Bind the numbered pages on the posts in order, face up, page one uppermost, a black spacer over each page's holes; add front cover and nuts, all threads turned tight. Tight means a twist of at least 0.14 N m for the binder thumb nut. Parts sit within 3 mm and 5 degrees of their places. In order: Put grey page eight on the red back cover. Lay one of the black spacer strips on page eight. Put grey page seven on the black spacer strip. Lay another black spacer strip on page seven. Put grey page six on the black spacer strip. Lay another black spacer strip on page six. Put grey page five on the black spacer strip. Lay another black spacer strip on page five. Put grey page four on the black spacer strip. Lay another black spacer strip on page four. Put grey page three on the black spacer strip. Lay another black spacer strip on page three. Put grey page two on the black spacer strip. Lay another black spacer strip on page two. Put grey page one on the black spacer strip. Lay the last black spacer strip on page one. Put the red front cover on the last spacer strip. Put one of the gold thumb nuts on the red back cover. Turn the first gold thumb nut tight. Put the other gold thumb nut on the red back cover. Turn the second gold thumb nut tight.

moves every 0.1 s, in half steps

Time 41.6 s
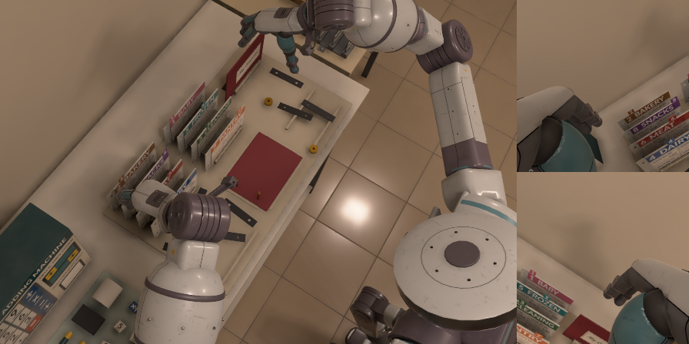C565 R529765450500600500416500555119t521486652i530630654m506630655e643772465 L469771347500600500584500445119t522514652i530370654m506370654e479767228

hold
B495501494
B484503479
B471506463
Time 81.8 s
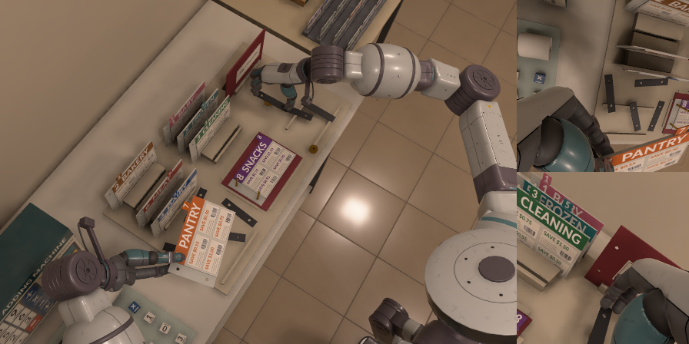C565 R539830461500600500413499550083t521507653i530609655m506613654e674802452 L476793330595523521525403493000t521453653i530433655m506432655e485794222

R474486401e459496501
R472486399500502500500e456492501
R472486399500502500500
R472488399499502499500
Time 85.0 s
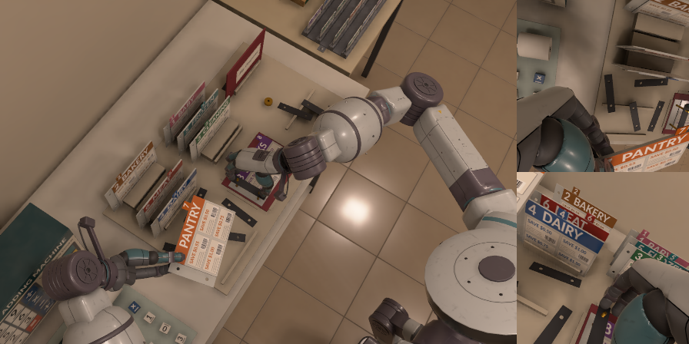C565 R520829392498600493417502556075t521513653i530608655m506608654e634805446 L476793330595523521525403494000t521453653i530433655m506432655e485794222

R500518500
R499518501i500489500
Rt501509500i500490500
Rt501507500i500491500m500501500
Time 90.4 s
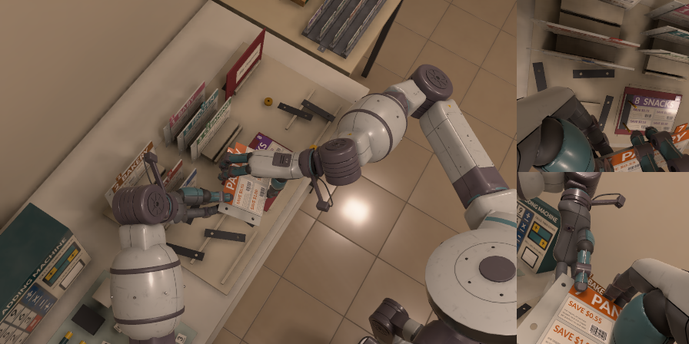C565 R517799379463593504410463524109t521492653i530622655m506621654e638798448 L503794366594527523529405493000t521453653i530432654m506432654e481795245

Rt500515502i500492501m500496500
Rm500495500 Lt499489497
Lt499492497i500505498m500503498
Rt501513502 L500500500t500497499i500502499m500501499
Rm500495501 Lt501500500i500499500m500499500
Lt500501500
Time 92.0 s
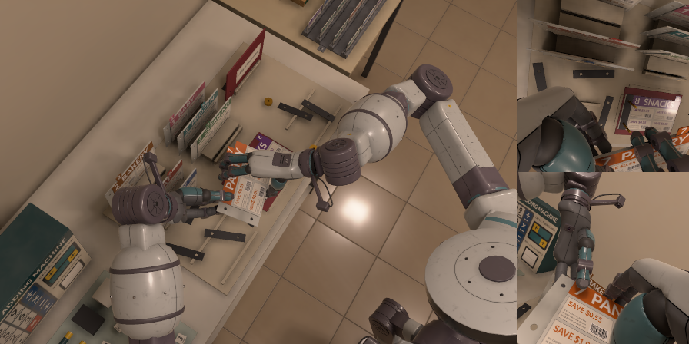C565 R517799379462593504410463524105t521496653i530621654m506620655e638798448 L502794366594527523529405493016t521460653i530424655m505424655e481795245

L494498497
L471492493501500501500
L448486486503502506500
Ri500491502 L444484479508504518500
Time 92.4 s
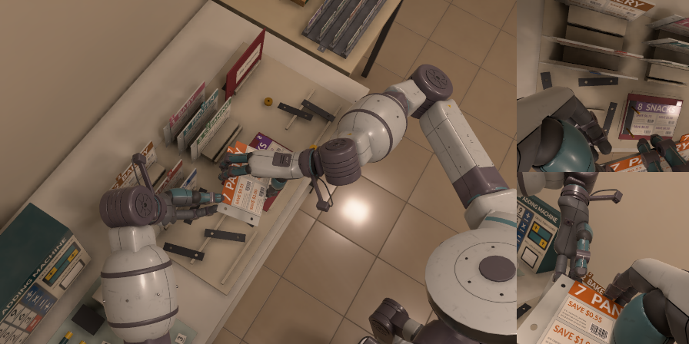C565 R517799379462593504410463524105t521496653i530621655m506620655e638798448 L495792364593529523532406491016t521460653i530424655m505424655e481794245

R500502503499502499500 L452488478511508529500
R508514518497506494500 L466490480514510535500
R517530537497512489500 L475492483514510535500
R523546556496518480500 L479494484514508535500
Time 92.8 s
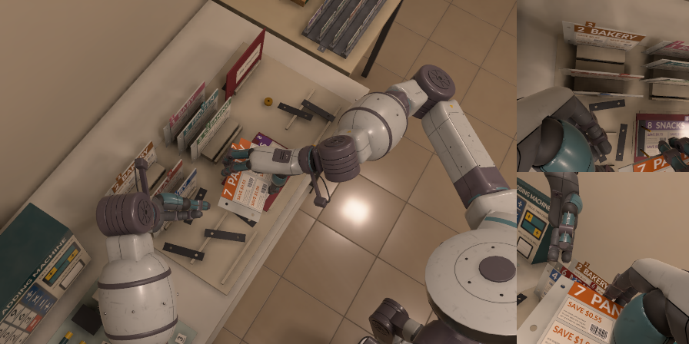C565 R520803384468595504410468531105t521496653i530621655m506620655e640799448 L487791360585549521553418478016t521460653i530424655m505423655e481791241

R526556567495522476500e526500507 L482496484514508535500
R528560574493524475500e530500508 L481496483514508535500e507488463
R529560572493524475500e527504506 L481496483514508535500
R529558572494524473500e523504505 L481494483514508535500
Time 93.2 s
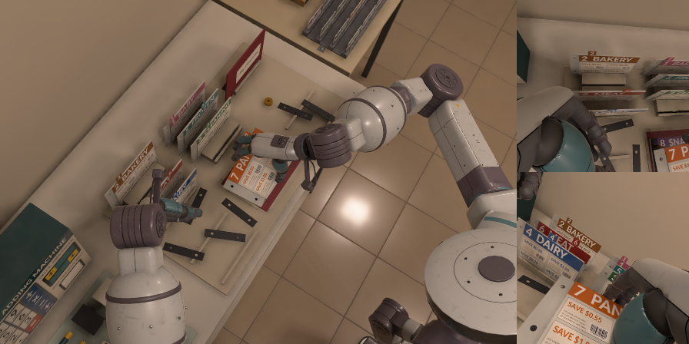C565 R525815398484599503412485545105t521496653i530621655m506620655e646800450 L483791357573565522568434468016t521460653i530424655m505423655e482789233

R526558567495522476500e517506502 L482498481516510533500
R518552549496516483500 L482498481516510533500
R511544526499508489500 L482498481514508535500
R505524510 L482496481514508535500
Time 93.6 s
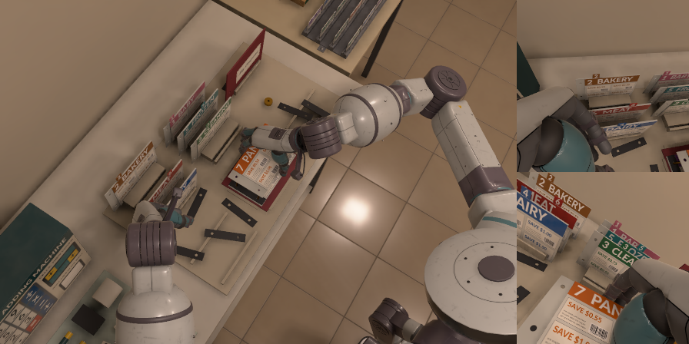C565 R531827409499600501417498556105t521496653i530621655m506620655e650803450 L478791353554580526580461455016t521460653i530424655m505423655e484789224

L484498482516508533500
L484500482514508532500
L484502482513508531500
L488512486511508524500
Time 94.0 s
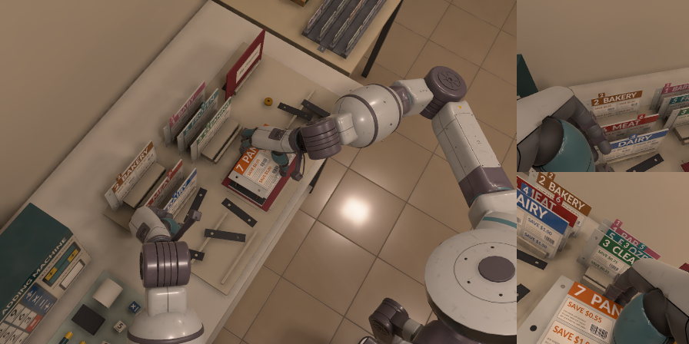C565 R531827409498600501417498556105t521496653i530621655m506620655e650803450 L474791350538587531584483448016t521460653i530424655m505423655e487790214

L492520490509504517500
L496516496505502510500
L499506499
hold
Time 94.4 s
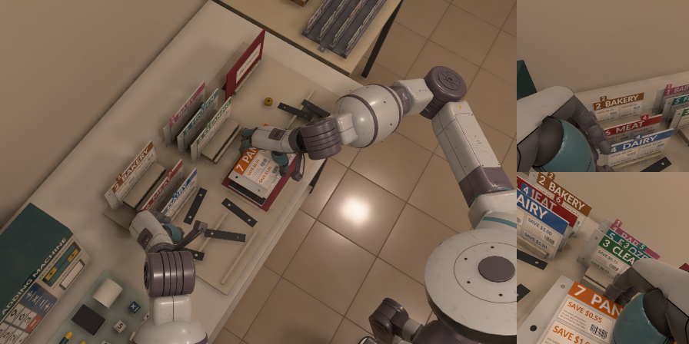C565 R531827409498600501417498556105t521496653i530621655m506620655e650803450 L472794349531589534583492445016t521460653i530424655m505423655e489792210

hold
R503500500497502503500
R504502501493502505500
R504502501490500508500
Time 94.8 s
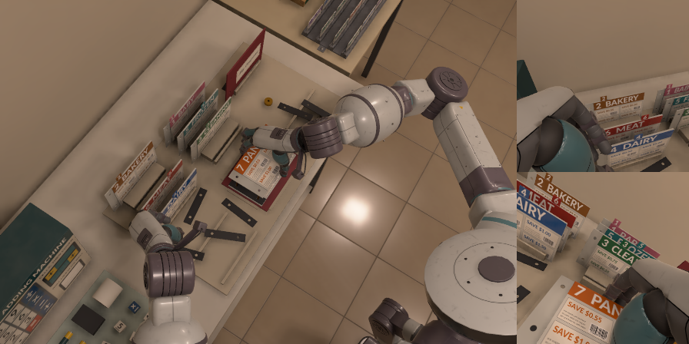C565 R531827409497600499418498557105t521496653i530621655m506620655e651804450 L472794349531589534583492446016t521460653i530424655m505423655e489792210

R504502501492500506500
R504506501494500503500
R503506500
R500508500
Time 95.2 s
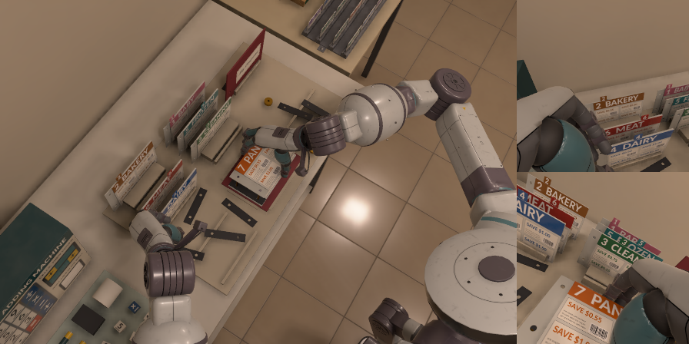C565 R532828409494600495418498557105t521496653i530621655m506620655e655806450 L472794349531589534584491446016t521460653i530424655m505423655e489792210

R500510500
R500514500
R500514500
R499516501
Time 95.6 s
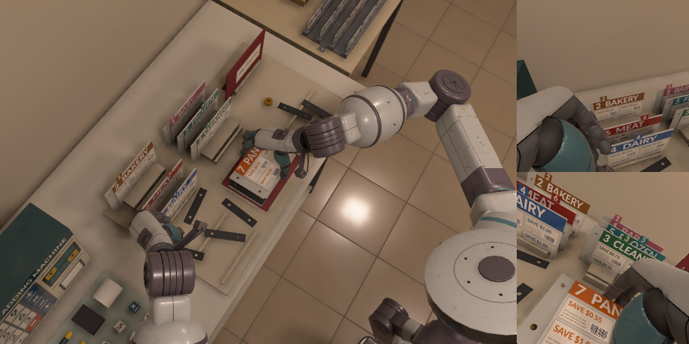C565 R532831409494600495418498556105t521496653i530621655m506620655e655807450 L472794349531589534584491446016t521460653i530424655m505423655e489792210

R499516501
R501512499
R503506494
R500512497e504500501
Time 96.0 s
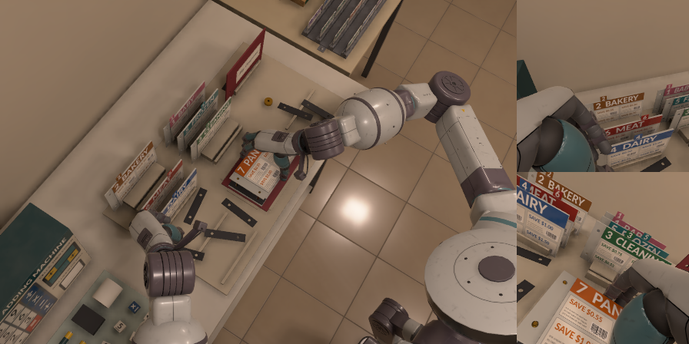C565 R532833408494600495417498556105t521496653i530621655m506620655e655808450 L472794349531589534584491446016t521460653i530424655m505423655e489792210

R499522501e506502500
R499526504
R500524503
R501516501
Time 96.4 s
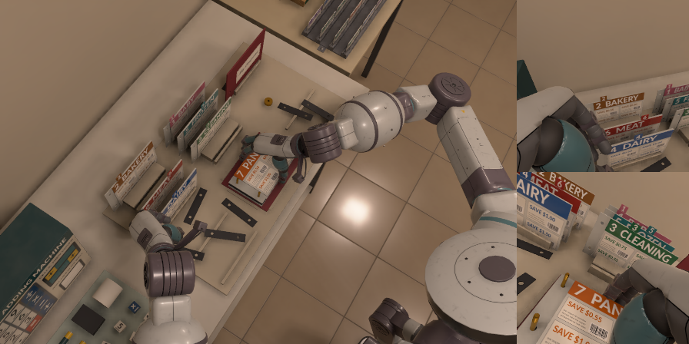C565 R531838409494600495417498556104t521496653i530621655m506620655e656810450 L472794349531589534584491446016t521460653i530424655m505423655e489792210

hold
hold
R500500500t500506501i499495501m500498500 L487508518
Rt500499500i500499500m500499500 L469516537
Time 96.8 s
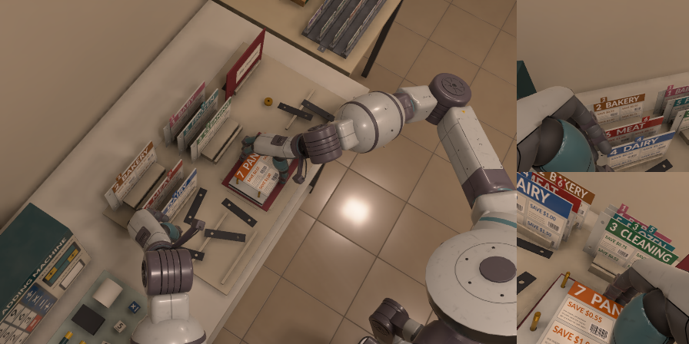C565 R532838408494600495417498556105t521495653i530621655m506620655e657810450 L470795351531589534584492446016t521460653i530424655m505423655e488792211

R499498501i500501500m500501500 L455524556e483506549
L447528565
Rt500500501i500501500m500502500 L444528568
R501492499i500501500m500502500 L448530563
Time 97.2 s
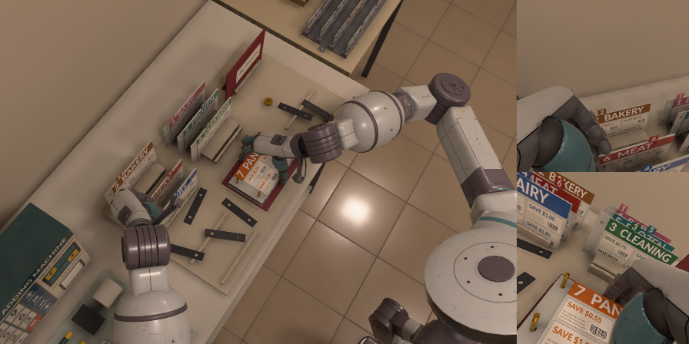C565 R532838409494600495418498557109t521493653i530623655m506621655e656810450 L461800363532589533583491445016t521460653i530424655m505423655e484794224

R498472496t500496499i500505500m500506500 L463532544
R492452485500502500500t500496499i500504500m500506500 L480532525
R476452454503504497500t500496499i500503500e437474495 L492520509
R459466423504504496500m500502499e403478485
